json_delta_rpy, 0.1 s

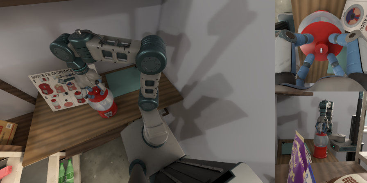R 375 239 268, 0 0 -100, 75 -66 0, 54, tips 0 -36 157, 37 0 157, 0 36 157, -37 0 157. Base. Camera 5 135 706, 51 -22 -83, -39 -92 0

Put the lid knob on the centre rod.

{"arm": {"position": {"x": -0.3, "y": -0.9, "z": 12.9}, "rotation": {"roll": 0.0, "pitch": 0.0, "yaw": 0.5}}}
